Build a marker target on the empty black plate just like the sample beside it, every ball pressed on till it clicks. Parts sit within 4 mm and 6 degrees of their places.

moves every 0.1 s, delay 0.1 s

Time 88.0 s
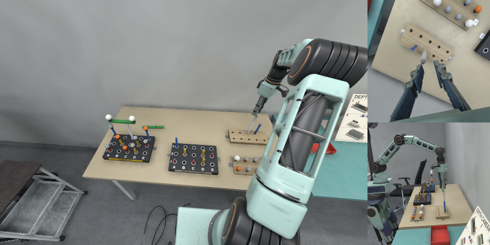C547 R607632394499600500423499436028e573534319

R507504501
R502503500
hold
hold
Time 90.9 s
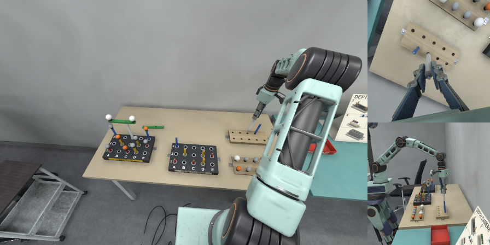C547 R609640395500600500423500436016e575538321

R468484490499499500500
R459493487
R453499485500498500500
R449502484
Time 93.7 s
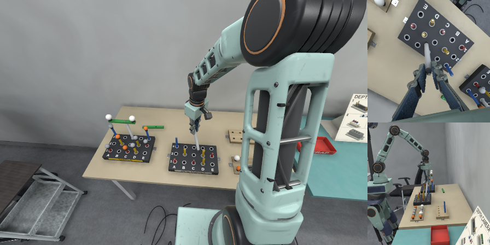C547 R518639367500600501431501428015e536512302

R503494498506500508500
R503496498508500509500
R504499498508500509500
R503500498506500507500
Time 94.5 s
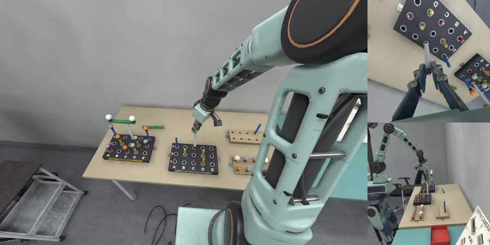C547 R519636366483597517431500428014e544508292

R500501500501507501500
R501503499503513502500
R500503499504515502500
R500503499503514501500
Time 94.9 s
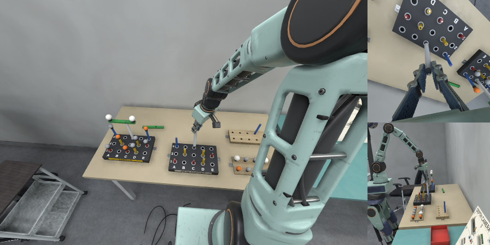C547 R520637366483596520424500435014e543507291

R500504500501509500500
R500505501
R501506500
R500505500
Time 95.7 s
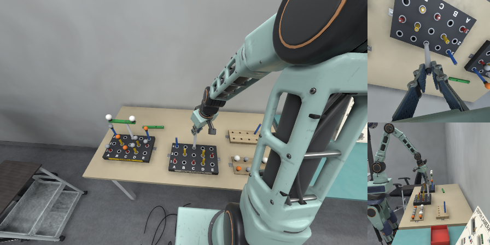C547 R520641366485596525416501446014e541508293

R500506500501500500500
R500506500
R500505500
R500503500
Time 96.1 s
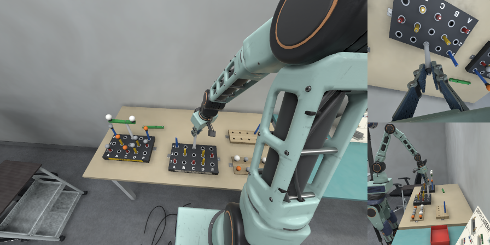C547 R520644366485596525416501446014e542509295

R500503500
R500500500
hold
hold
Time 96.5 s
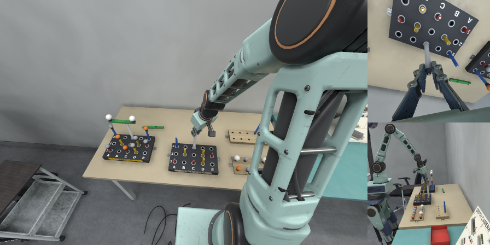C547 R520644366485596526416501446014e542509295

hold
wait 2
R500500500500498500500
R500500500500496500500
R500500500500497500500
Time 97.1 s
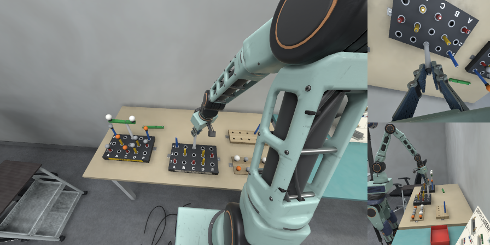C547 R520644366485596525416501445014e542509295

R500500500500499500516
hold
hold
hold
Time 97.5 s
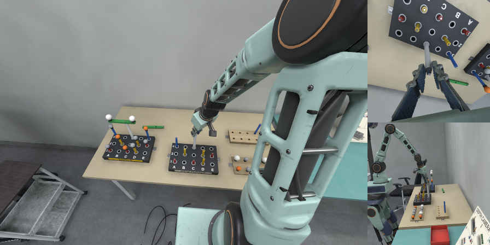C547 R520644366484596525418501443024e543509295

hold
R500495500
R500489500
R500479500
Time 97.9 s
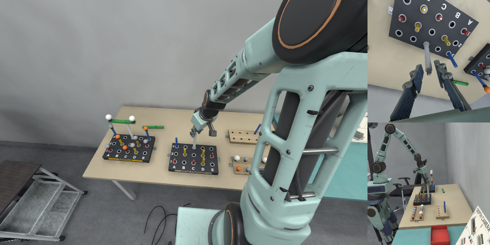C547 R520643366484596525418501443031e543508294

R501471501
R506466502499500500500
R513468504
R523476507498499499500
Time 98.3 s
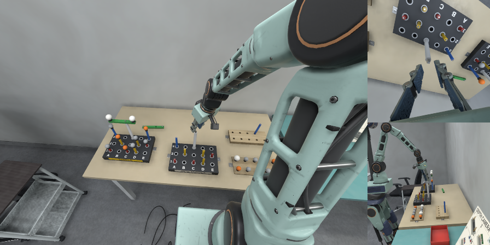C547 R521631366485596525418501443031e542505286

R533488510497499498494
R541501513497499498500
R548510514497498498500
R552513514496498498500
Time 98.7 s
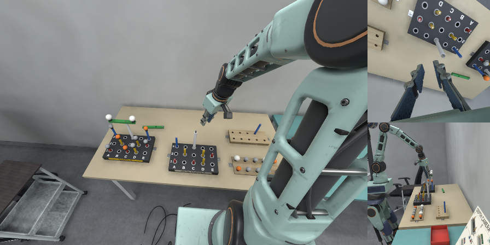C547 R534625370486597521419501442025e545505285

R553514515496499497500
R552514515497499497500
R552514514497499497500
R551513514497499497500
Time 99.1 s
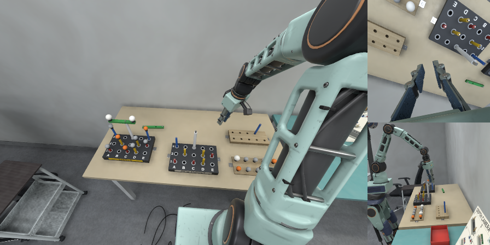C547 R557631376489598515420500440025e554511296

R550513514497499497500
R551513514497499497500
R552514514497499497500
R551514515497499497500
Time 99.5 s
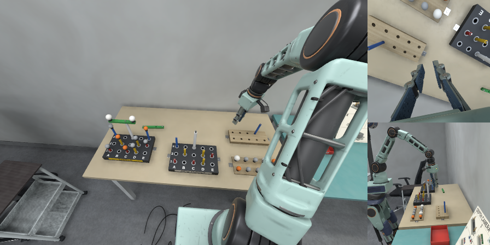C547 R580637382492599509421500438025e563519306

R552514515497499496500
R551513515497499497500
R551513514498499497500
R545514513498499497500
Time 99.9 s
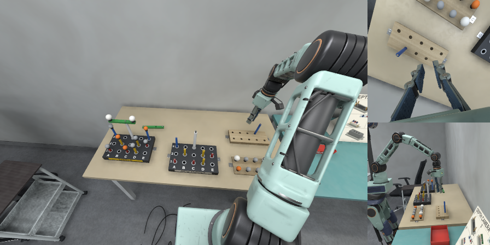C547 R603643389496600504422499437025e574532316

R538514511498499497500
R528513508499499497500
R518510505500499498500
R509506503
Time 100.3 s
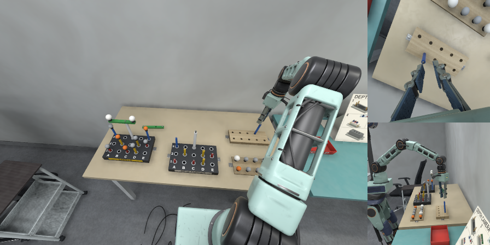C547 R619649393499600500423499436025e581545322

R503505502
hold
R500500500
hold
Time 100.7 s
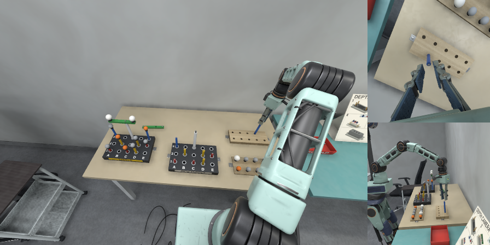C547 R622651394500600500424500435025e582547323

hold
R500506500
R500513500
R500519500
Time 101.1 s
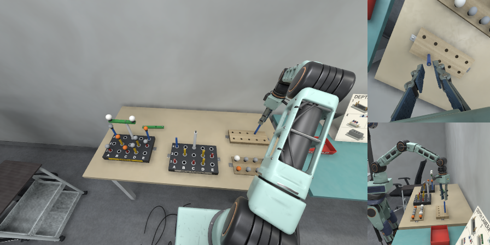C547 R622651394500600501424500435025e582548324

R500522499
R500518500
R500512500
R500505500
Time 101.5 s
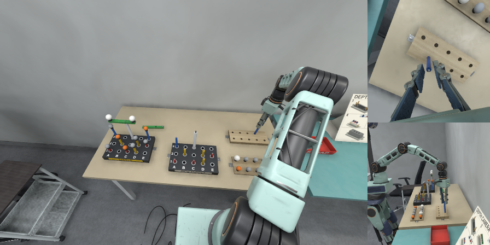C547 R622660394500600500424500435025e583552325

hold
hold
hold
R500500500500500500475
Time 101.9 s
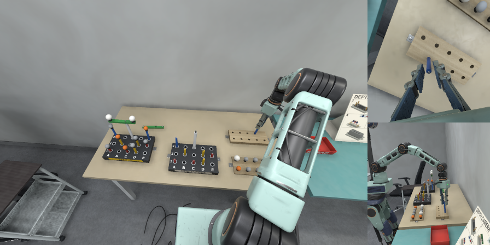C547 R622661394500600500424500435025e583552325

hold
hold
hold
hold
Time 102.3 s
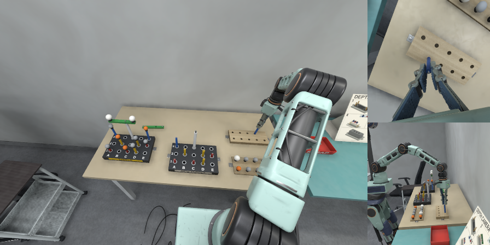C547 R622661394500600500424500435011e583552325

hold
R500497500
R500493500
R499485500
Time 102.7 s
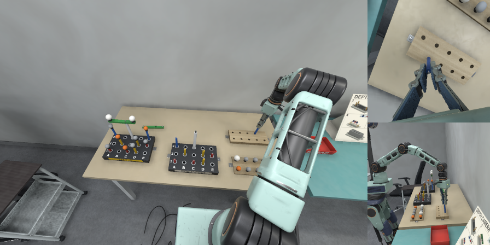C547 R622660394500600500424500435010e583552325

R499477500
R495471498
R488470496
R479475492499500500500
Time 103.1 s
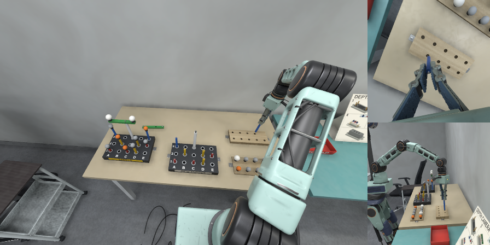C547 R620650393500600501424501435010e581547323

R470483488
R461492485
R456500483
R451504481
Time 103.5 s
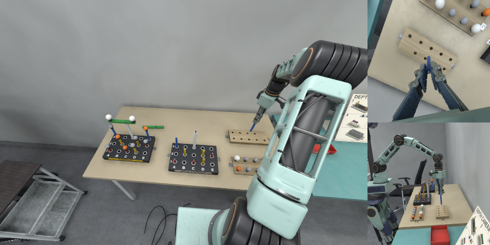C547 R606644388500600500424500435010e574535318

R452505481
R451505480
R451504481
R450505481
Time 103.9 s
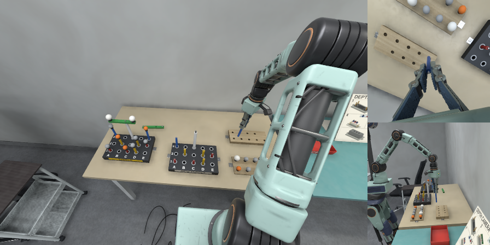C547 R584647380501600500424501435010e564525313

R450505480
R450505480
R451505481
R455506483
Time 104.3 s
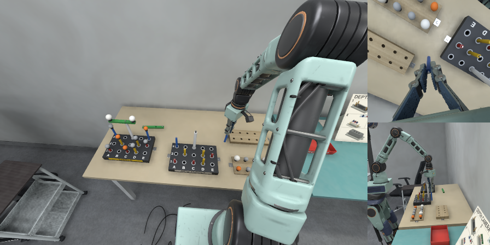C547 R563649371501600500424501435010e554519309

R461507485
R471507488
R480507491
R488506495
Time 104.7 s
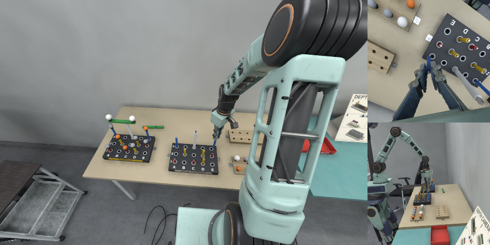C547 R547652365500600500424500435010e547516308

R494505498
hold
hold
hold
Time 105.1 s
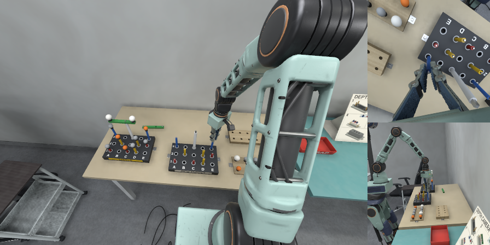C547 R545654365500600500424500435010e545517308

R501501500
R501502500
R502504501
R501505500
R501506500
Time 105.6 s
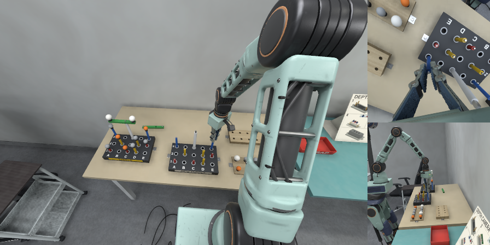C547 R545655365500600500424500435010e546517309

R500505500
R500505500
R500506500
R500506500
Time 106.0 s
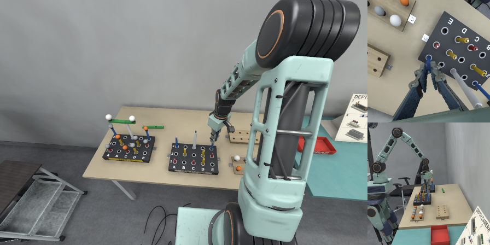C547 R545657365500600500424500435010e546518311

R500505500
R500505500
R500506500
R500506500
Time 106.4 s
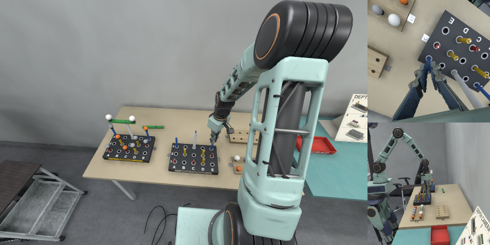C547 R545659365500600500424500435010e546520312

R500504500
R500502500
hold
hold
R500500500
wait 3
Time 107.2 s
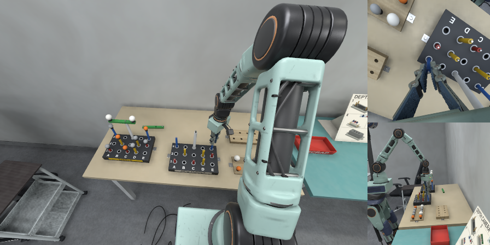C547 R545661365500600500424500435010e546520313

R500500500500500500514
hold
hold
hold
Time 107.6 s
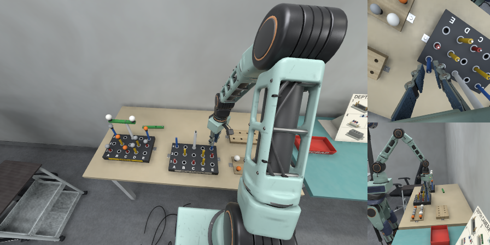C547 R545661365500600500424500435024e546520313

R500499500
R500495500
R500489500
R500480500
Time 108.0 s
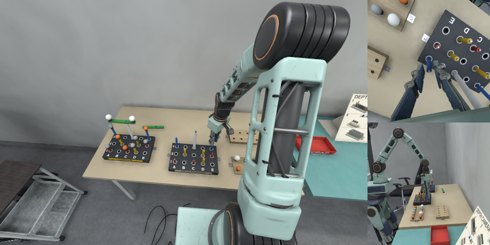C547 R545660365500600500424500435024e546520313

R503473498
R509473494
R515479490500500500513
R523492484
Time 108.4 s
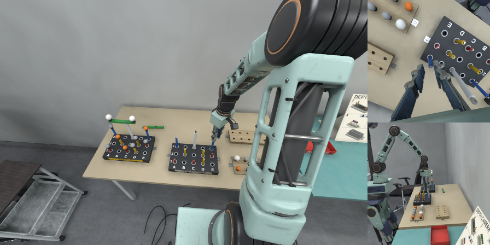C547 R548649363500600500424500435024e546515305

R530504479
R537514475
R539520473
R541523471
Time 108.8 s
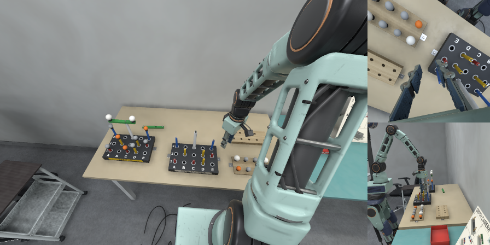C547 R562652353500600500424500435037e551512300

R541522471
R541521471
R538521473
R533520477
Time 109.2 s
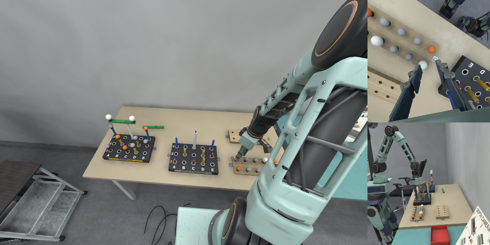C547 R579661341500600500424500435037e562515300

R528519480
R520516486
R513512491
R506507496
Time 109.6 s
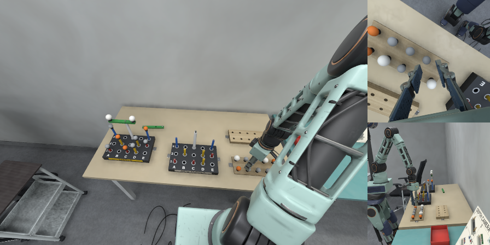C547 R590669333500600500424500435037e572519301

R502504499
hold
hold
hold
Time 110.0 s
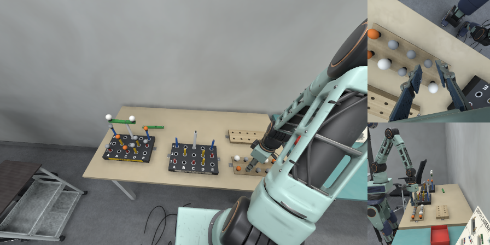C547 R591671332500600500424500435037e574521302

R500505501
R500512502
R500517502
R500519501
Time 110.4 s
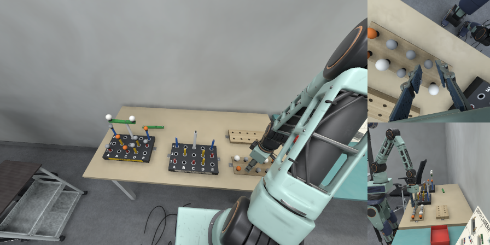C547 R591674333500600500424500435037e575522304

R501515500
R501510500
R500505500
hold
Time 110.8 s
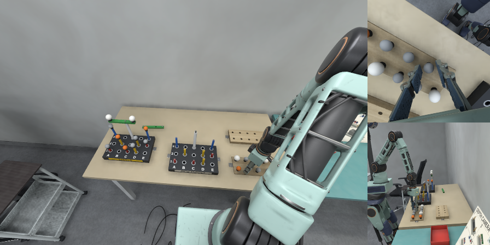C547 R591680333500600500424500435037e577527308

hold
R500500500500500500462
hold
hold
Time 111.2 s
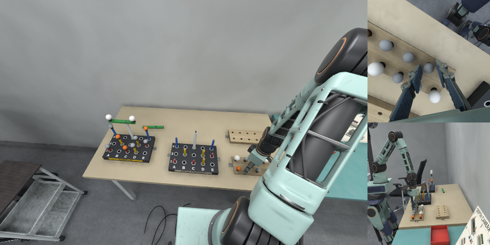C547 R591680333500600500424500435032e577527309

hold
hold
hold
R500499500
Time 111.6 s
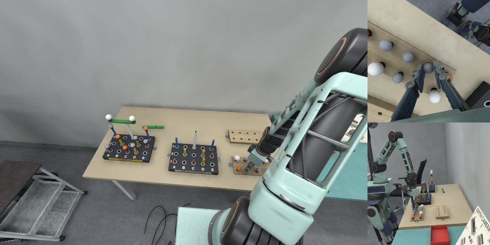C547 R591680333500600500424500435022e577527309

R500495500
R500489500
R497481500
R493475500
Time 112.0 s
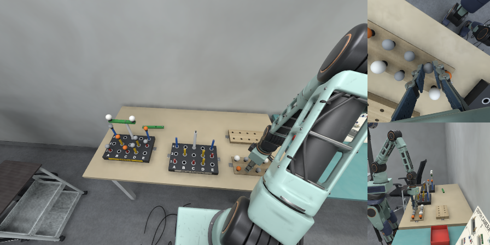C547 R591677333500600500424500435022e576526307

R485471502
R475471503
R463475504
R455482504
